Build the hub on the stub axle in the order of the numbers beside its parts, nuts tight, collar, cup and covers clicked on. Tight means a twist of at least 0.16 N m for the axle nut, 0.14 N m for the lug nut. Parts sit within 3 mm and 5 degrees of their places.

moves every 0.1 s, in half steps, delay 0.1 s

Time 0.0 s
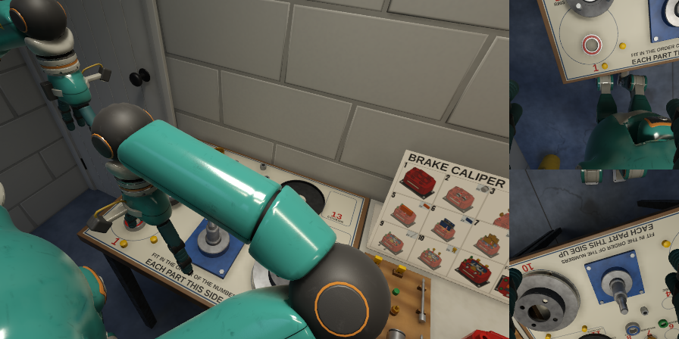C543 R458612320500600501425499566126t500425646i512574647m488574647e519568279 L413594375501600500574499433126t500575645i512426647m488426647e349562403

hold
B502498506
B506494519
B512489537
B517484551
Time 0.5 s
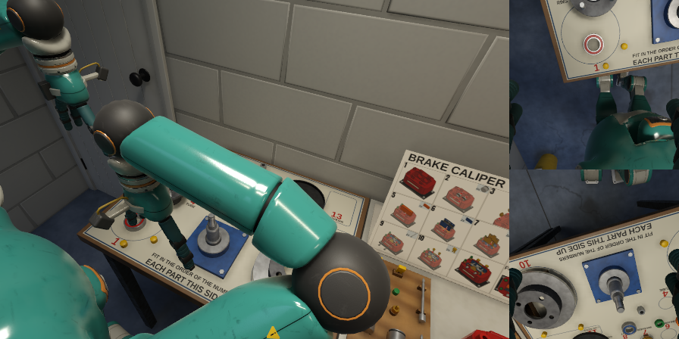C543 R459612323500600501422499563126t500425646i512574647m488574647e521568282 L411593376501600500577499436126t500575645i512426647m488426647e347562402

B519482559
B519482560
B517484554
B513487540
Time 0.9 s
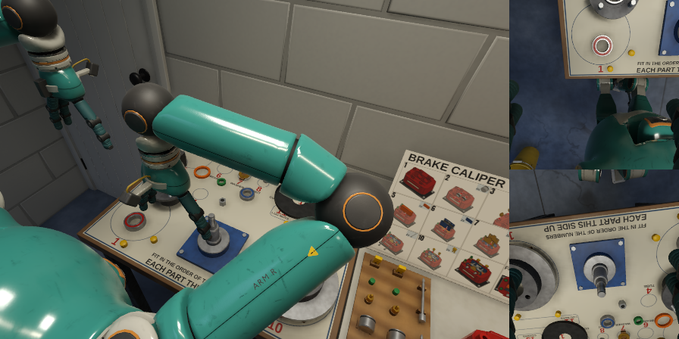C543 R463612336499600501412499548126t500425646i512574647m488574647e530568306 L407594379501600500587499451126t500575645i512426647m488426647e339562394

B508493523
hold
hold
hold
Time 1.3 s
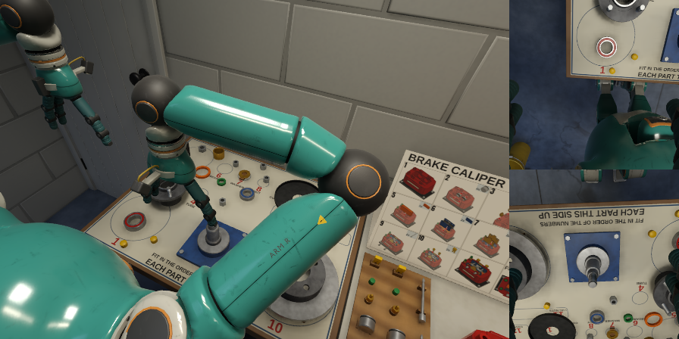C543 R463612341499600501410499543126t500425646i512574647m488574647e533568318 L405594380501600500590499456126t500575645i512426647m488426647e335562390

hold
hold
hold
hold
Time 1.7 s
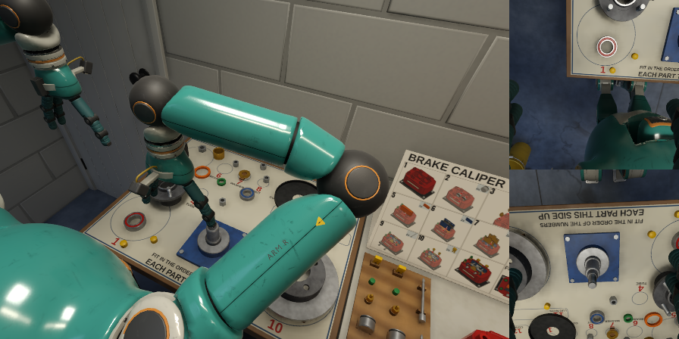C543 R463612340499600501410499543126t500425646i512574647m488574647e533568317 L404594380501600500590499456126t500575645i512426647m488426647e335562390

hold
Rt500496498i500504498m500504498
Rt500487492i500514493m500514493
Rt500479486i500523487m500523487
Rt500478483i500524484m500524484
Rt500484486i500517487m500517487
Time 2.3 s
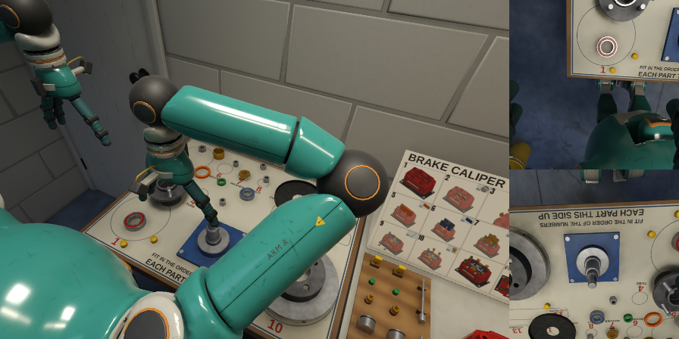C543 R463612340499600501410499543126t500414639i512586641m488586641e533568317 L404594380501600500590499456126t500575645i512426647m488426647e335562390

hold
hold
hold
R520514517t500499500i500499500m500499500 L499518523t500497500i500503500m500503500
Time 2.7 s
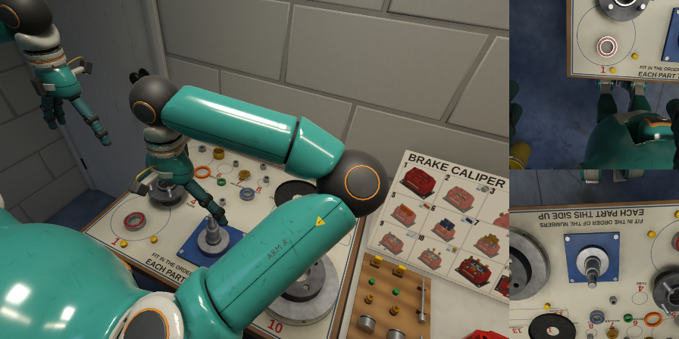C543 R463612340499600501410499543126t500399626i512601629m488601629e533568317 L404594380501600500590499456126t500575645i512426647m488426647e335562390

R541528535t500500501 L497536551t500488500i500512500m500512500
R561542552t500501501 L497554576t500488500i500512500m500512500
R574550563i500502499m500502499 L498564591t500490500i500511500m500511500
R580554567e529546482 L496570597t500493500i500511500m500511500
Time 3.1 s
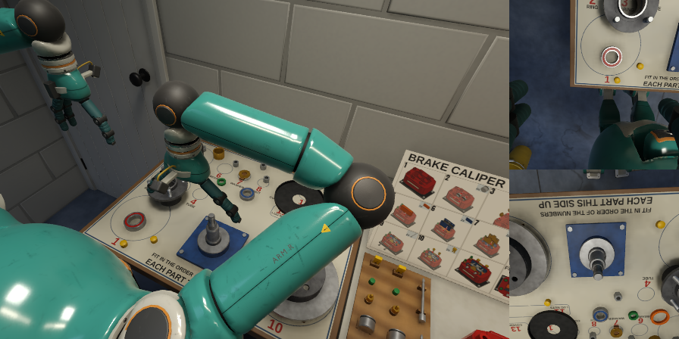C543 R469616345499600501410499543126t500398626i512598631m488598631e537575316 L404599388501600500590499456117t500568646i512434647m488434647e333566392

R583556567e523540483 L495572598t500494500i500511500m500511500
R580556567e519538490 L496570597t500494500i500511500m500511500e498528513
R581556568499500498500e514538497 L495568595t500494500i500511500m500511500e503524514
R581554568e510534502 L497554576t500493500i500504500m500504500e505520513
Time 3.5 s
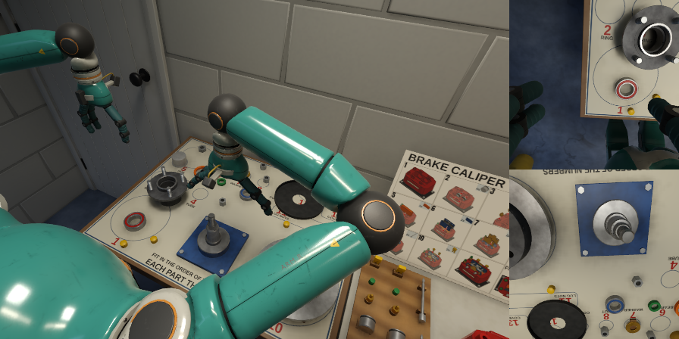C543 R489629362499600500410499543126t500400627i512601630m488601630e543585312 L403617412500600499590500456092t500557646i512448647m488448647e332574396

R580554567 L498538553t500492500i500504500m500504500e506516511
R578554567 L500518525t500491500i500503500m500503500e505506504
R579554569 L499506507t500499500i500504500m500504500
R578554567 Lt500484498i500517498m500517498
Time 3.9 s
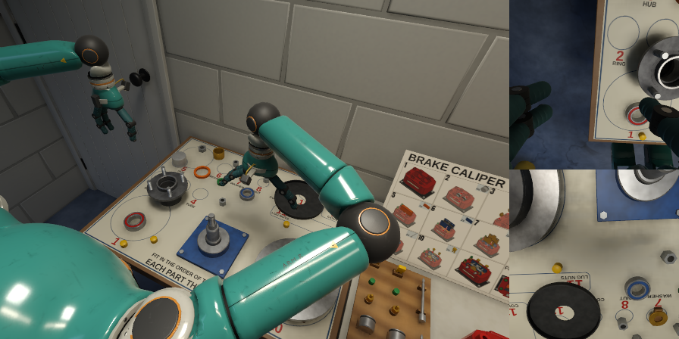C543 R507641377500600499410500543126t500400627i512601630m488601630e544592314 L402626424500600499590500456077t500549646i512455647m488455647e333578398

R578554567 Lt500498500i500501500m500501500
R577556570 Lt500498500
R577556570e479526542 Lt500504500
R576552568e473524548
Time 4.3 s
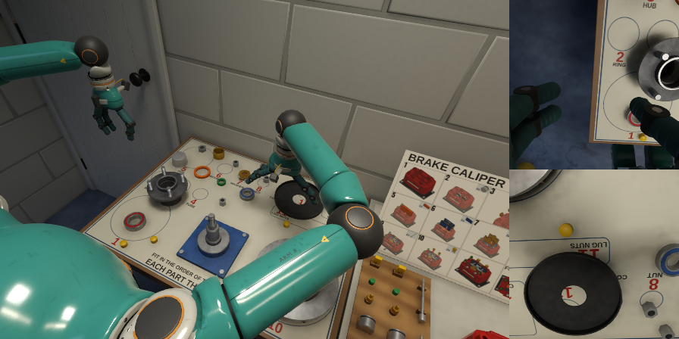C543 R525654392500600500410500543126t500400627i512601630m488601630e543600321 L402626424500600500590500456065t500542646i512460647m488460647e332578398

R573550566502502499500e466528552 L500500500
R557542554
R538526539502500499500
R518512522
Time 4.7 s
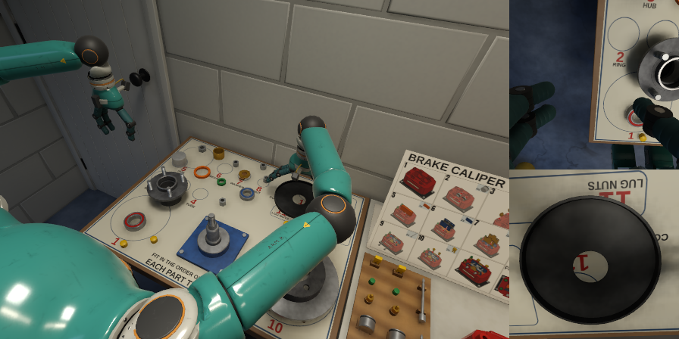C543 R541665406500600499410500543126t500400627i512601630m488601630e536606332 L402626424500600500590500456070t500544645i512457647m488457647e332577398

hold
hold
R498500501
hold
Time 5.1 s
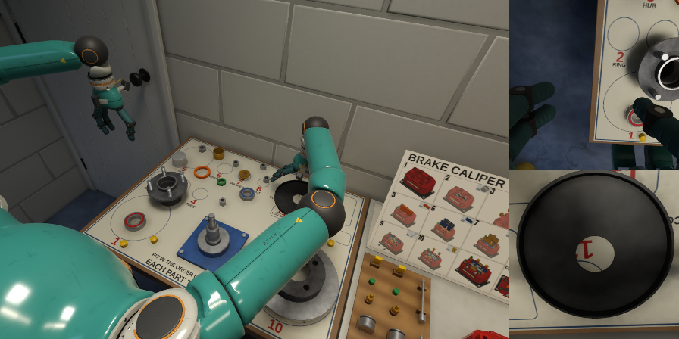C543 R543666408500600500410500543126t500400627i512601630m488601630e533607335 L402626424500600500590500456070t500544645i512457647m488457647e332577398

R500500500
R499512498
R497536499499500503500
R497550499
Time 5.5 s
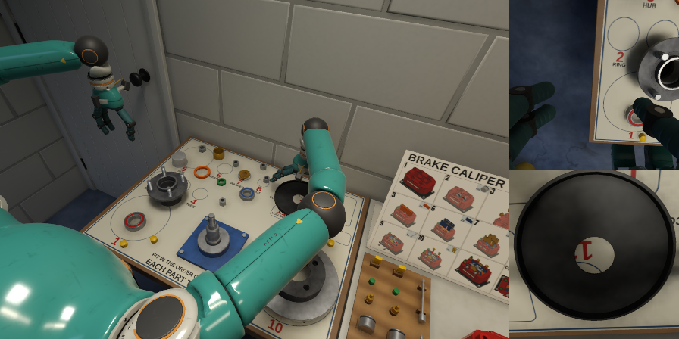C543 R543668408500600500410500543126t500400627i512601630m488601630e533608334 L402626424500600500590500456070t500544645i512457647m488457647e332577398

R498550501
R500536500t500505505i500495503m500495503
R500518500
R500506500t500505504
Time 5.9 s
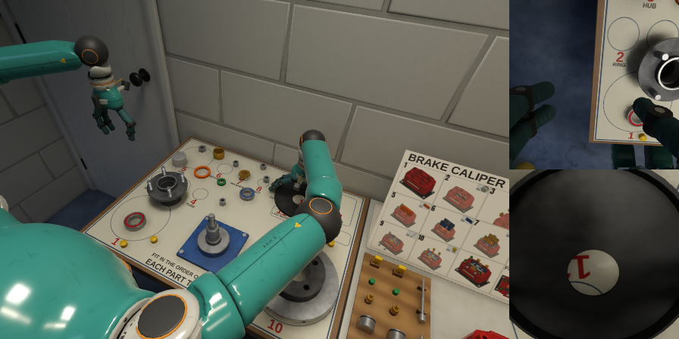C543 R543678408499600500410500543126t500402629i512598632m488598632e533613335 L402626424500600500590500456070t500544645i512457647m488457647e332577398

Rt500506505i500495502m500495502
Rt500506504i500495502m500495502
Rt500505504i500495503m500495503
Rt500499499i500494504m500494504
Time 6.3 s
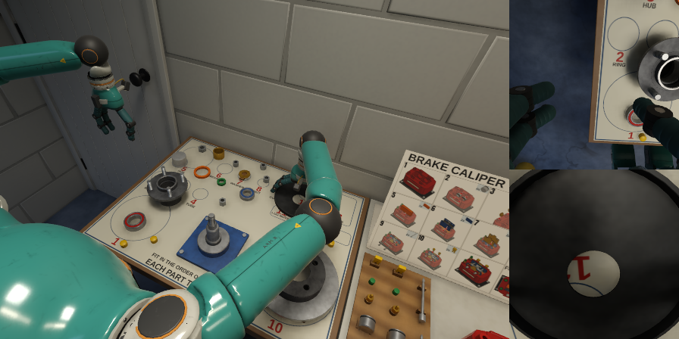C543 R543678408499600500410500543126t500407633i512592634m488592634e533613335 L402626424500600500590500456070t500544645i512457647m488457647e332577398

Rt500499499i500500501m500495504
Rt500502501m500499500
Rt500510506i500496502m500496502
Rt500518510i500489506m500490505
Rt500522512i500484508m500485508
Rt500521510
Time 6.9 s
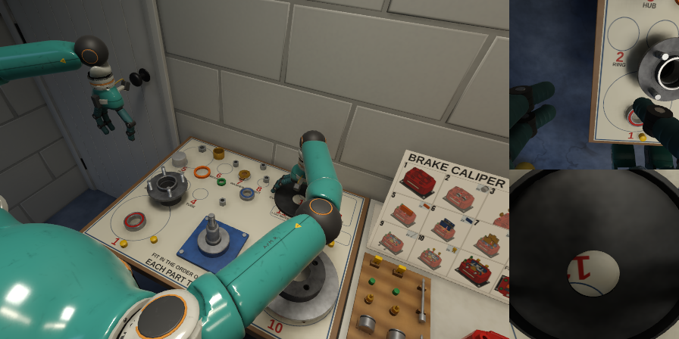C543 R543678408499600500410499543126t500408634i512591636m488591635e533613335 L402626424500600500590500456070t500544645i512457647m488457647e332577398

R497490499t500520510i500484508m500485508
R492466497i500484507m500485507
R478436493
R451418485t500518508i500485507m500485507e516452478
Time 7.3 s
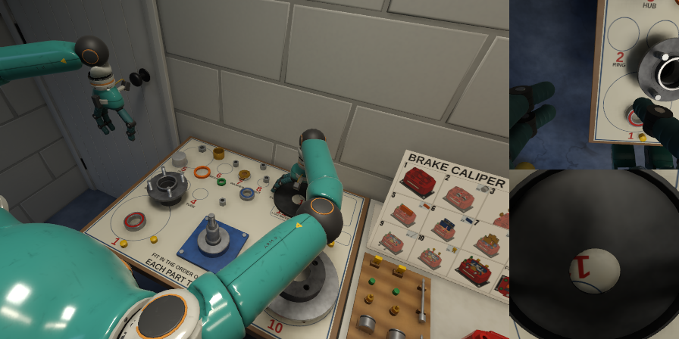C543 R542675408499600500410500543126t500412637i512589637m488589637e534612334 L402626424500600500590500456070t500544645i512457647m488457647e332577398

R435416480t500515506i500488506m500487506e514446479
R427418477t500522508i500481509m500480509
R440436480t500489498i500488503m500488503
R470468491500500500500t500488497i500495500m500494500
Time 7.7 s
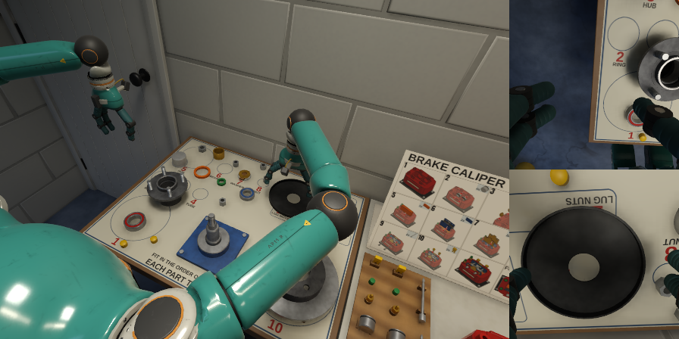C543 R529657404500600500410500543115t500437648i512569647m488569646e537601330 L402626424500600500590500456070t500544645i512457647m488457647e332577398

R495494498t500489496m500501498
Rt500502499i500499499m500498499
R500500500500500500500t500505500i500497500m500496500
Rt500506500i500496500
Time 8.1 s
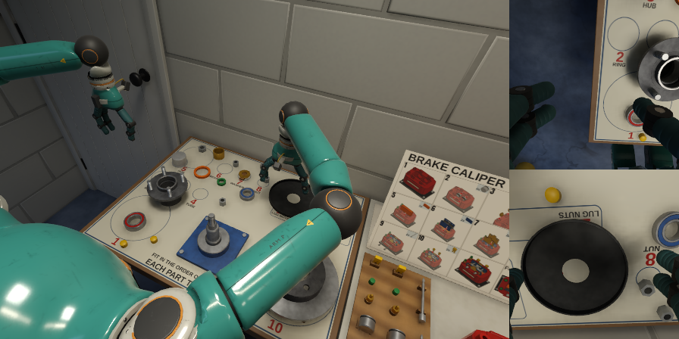C543 R526653402500600500410500543118t500428646i512563647m488562647e537599329 L402626424500600500590500456070t500544645i512457647m488457647e332577398

Rt500506500i500496500m500495500
Rt500506500i500496500m500496500
Rt500505500i500496500m500496500
Rt500504500i500496500m500495500
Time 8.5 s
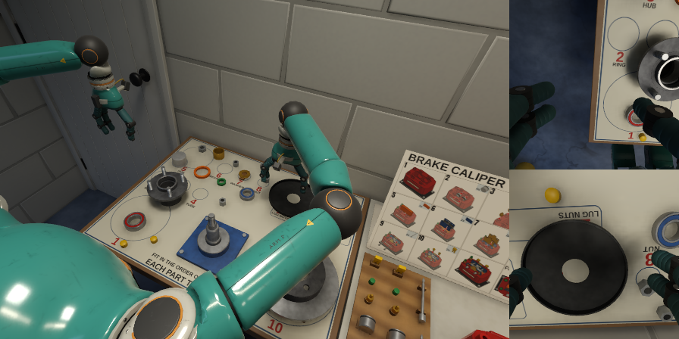C543 R525653402500600500410500543105t500435646i512558647m488556647e537599329 L402626424500600500590500456070t500544645i512457647m488457647e332577398

Rt500504500i500496500
Rt500504500i500496500m500495500
Rt500504500i500496500m500495500
Rt500504500i500496500m500495500
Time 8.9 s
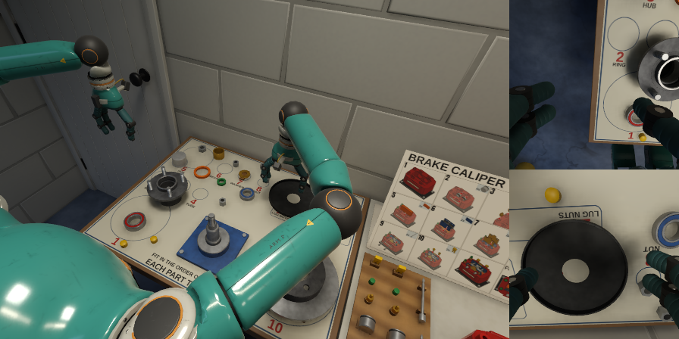C543 R525653402500600500410500543096t500440646i512554647m488552647e537599329 L402626424500600500590500456070t500544645i512457647m488457647e332577398

Rt500505500i500496500m500495500
Rt500505500i500495500m500495500
Rt500505500i500495500m500495500
Rt500504500i500495500m500495500
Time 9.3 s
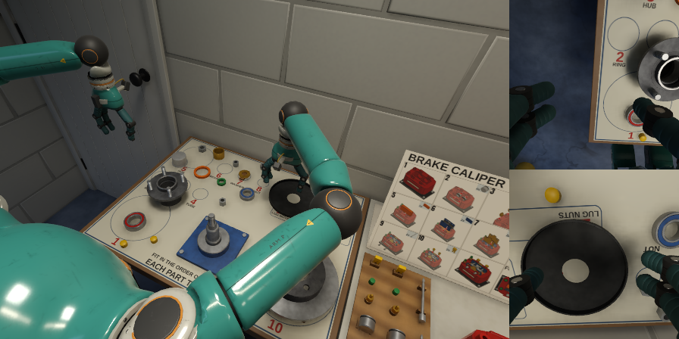C543 R525653402500600500410500543084t500446646i512549647m488546647e537599329 L402626424500600500590500456070t500544645i512457647m488457647e332577398

Rt500499500i500506500m500509500
R503502501t500489500i500515500m500518500
R505506502500498500500t500480500i500524500m500526500
R507508505t500477498i500525498m500525498
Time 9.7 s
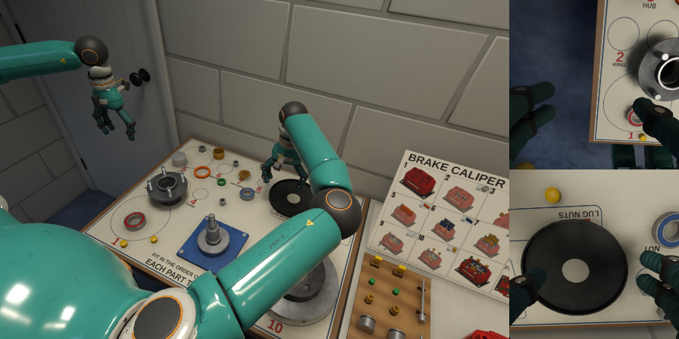C543 R526653402500600500410500543088t500446646i512552647m488551647e537599329 L402626424500600500590500456070t500544645i512457647m488457647e332577398

R507508505500498500500t500475492i500527491m500527491
R510510506500496500500t500475487i500527486m500528486
R513512507t500474482i500525484m500526484
R513514507500496500500t500482486i500517489m500518489
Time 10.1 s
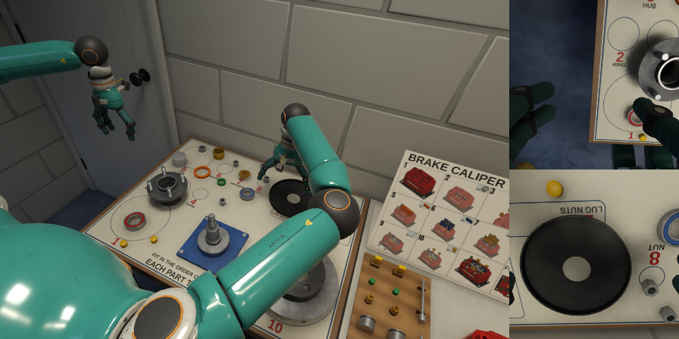C543 R527655403500600500409500541126t500416640i512583641m488583641e537601330 L402626424500600500590500456070t500544645i512457647m488457647e332577398

R515516508500496500500t500491492
R516518510500496500500t500498497
R518518509500494500500
R518518509500494500500i500502499
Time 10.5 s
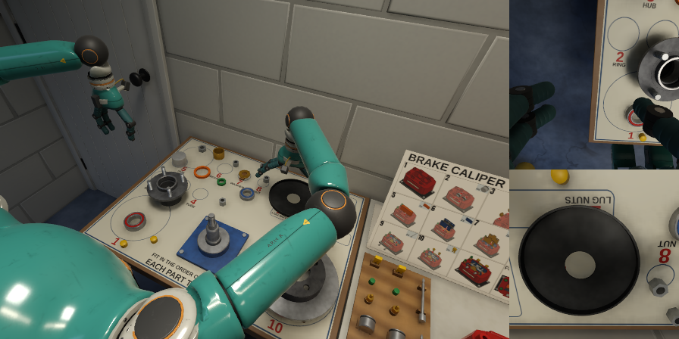C543 R531658405500600500408500539126t500399627i512599631m488601630e536603331 L402626424500600500590500456070t500544645i512457647m488457647e332577398

R516518510500496500500
R515518508500496500500
R515516508500496500500
R513512507502496499500
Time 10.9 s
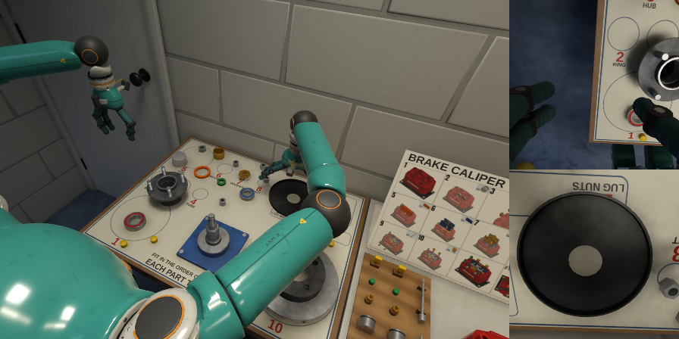C543 R535662407500600500406500535126t500400627i512601630m488601630e534605333 L402626424500600500590500456070t500544645i512457647m488457647e332577398

R510510506502496499500
R510508506
R507508505500498500500
R506508503
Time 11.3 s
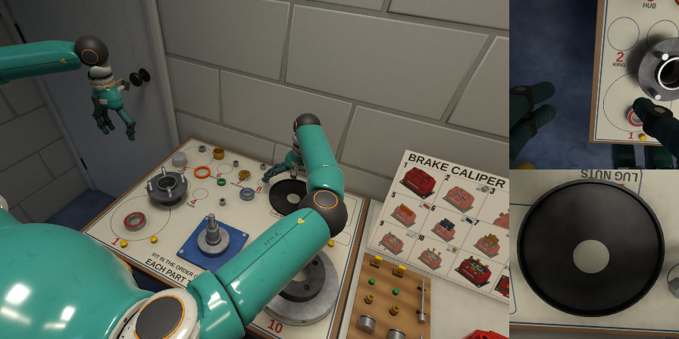C543 R537664409500600500405500532126t500400627i512601630m488601630e533606334 L402626424500600500590500456070t500544645i512457647m488457647e332577398

R505506502500498500500
hold
hold
hold
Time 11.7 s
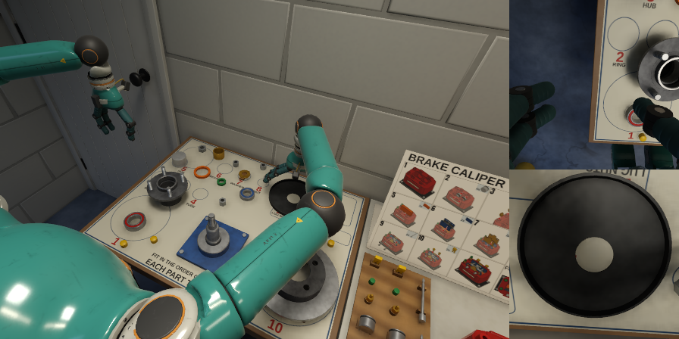C543 R538666409500600500405500531126t500400627i512601630m488601630e533607335 L402626424500600500590500456070t500544645i512457647m488457647e332577398

R498526501
R499550503
R500558500
R500546500t500504504i500496502m500496502
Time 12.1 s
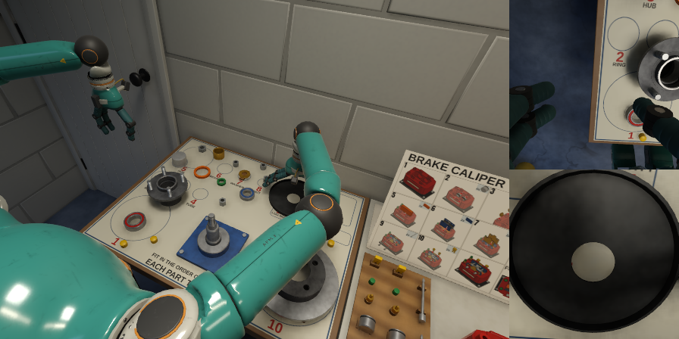C543 R538673410500600500405500531126t500400627i512601630m488601630e533610335 L402626424500600500590500456070t500544645i512457647m488457647e332577398

R500528500t500505505i500495503m500495503
R500510500i500495503m500495503
Rt500505505i500495503m500494503
R500500500t500506505i500495503m500495503
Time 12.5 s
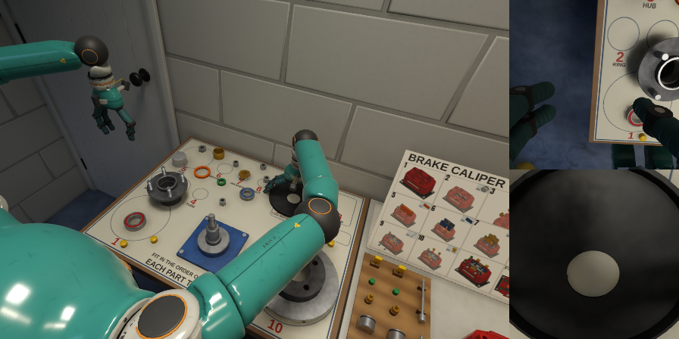C543 R538678409500600500405500531126t500404631i512596632m488597632e533613335 L402626424500600500590500456070t500544645i512457647m488457647e332577398

Rt500507505i500495503m500495503
Rt500503502i500496503m500495504
Ri500501499
Rt500509505i500496502m500496502
Rt500517509i500490505m500491505
Rt500524512i500485508m500485507
Rt500523511
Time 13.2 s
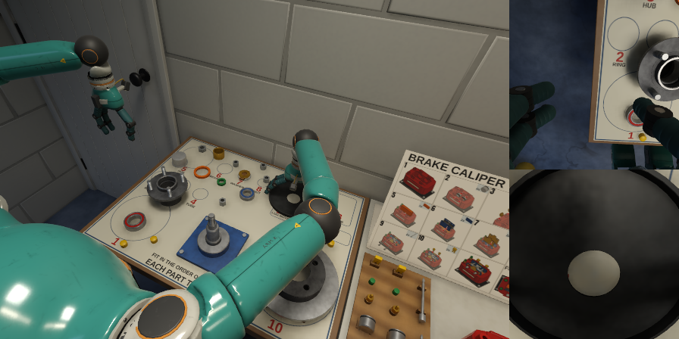C543 R538678409500600500405500531126t500408634i512592635m488592635e533613335 L402626424500600500590500456070t500544645i512457647m488457647e332577398

Rt500523511i500485508m500485507
R498500501i500484508
R495476498e503480501
R486444494t500522510
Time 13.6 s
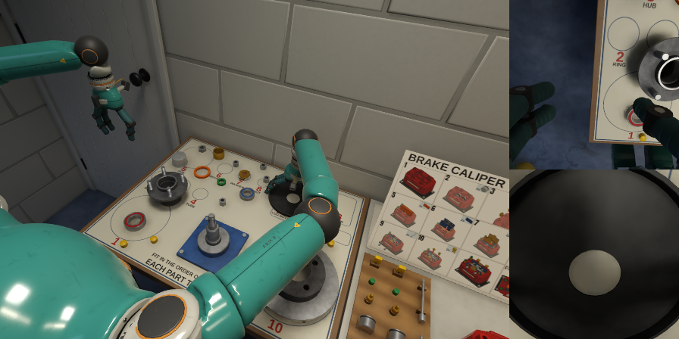C543 R538677409500600500405500531126t500410635i512592635m488591635e533613335 L402626424500600500590500456070t500544645i512457647m488457647e332577398

R461416486500500500500
R434410478t500514505i500490504m500489505
R425408474t500522507i500481508m500480509
R439428478t500488497i500486504m500485504
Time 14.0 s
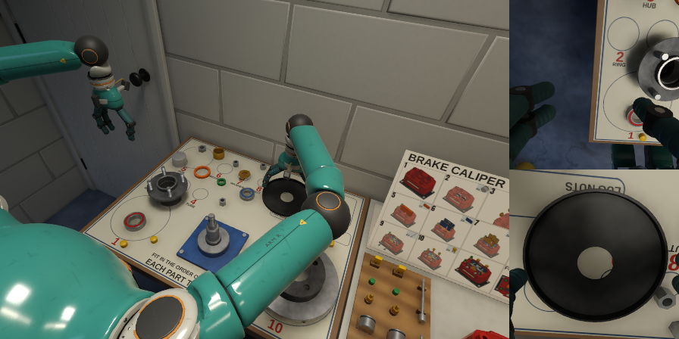C543 R529662406500600500405500531126t500432646i512576643m488576642e535605332 L402626424500600500590500456070t500544645i512457647m488457647e332577398

R471466488t500487497m500490502
Rt500487496m500498499
R501502502500498500500t500502499i500497499m500497499
Ri500496500m500496500
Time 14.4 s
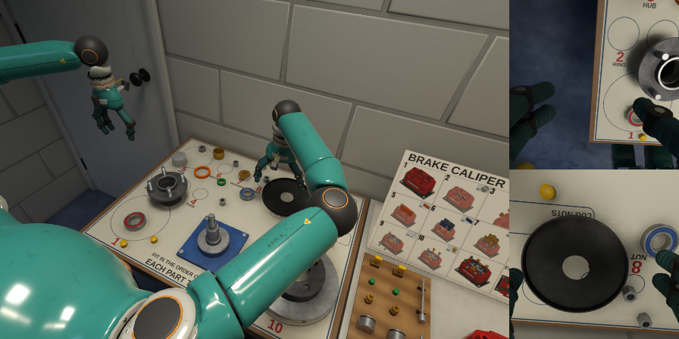C543 R521652403500600500405500531119t500426645i512562647m488562647e536600331 L402626424500600500590500456070t500544645i512457647m488457647e332577398

R500500500t500506500i500495500m500496500
R500500500t500507500i500495500m500495500
Rt500506500i500495500
Rt500505500i500495500m500495500
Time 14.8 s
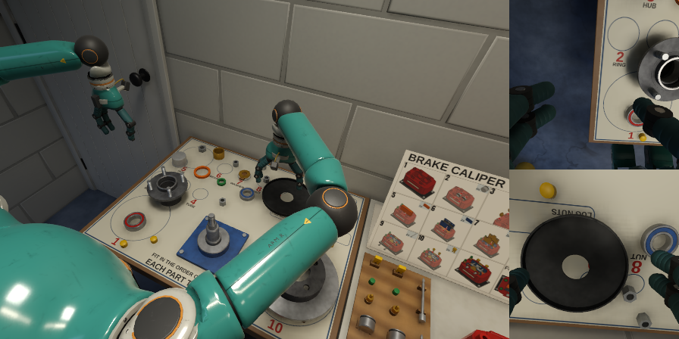C543 R521652403500600500405500530107t500433646i512557647m488557647e536600331 L402626424500600500590500456070t500544645i512457647m488457647e332577398

Rt500505500i500495500m500495500
Rt500505500i500495500m500495500
Rt500505500i500495500m500495500
Rt500505500i500495500m500495500
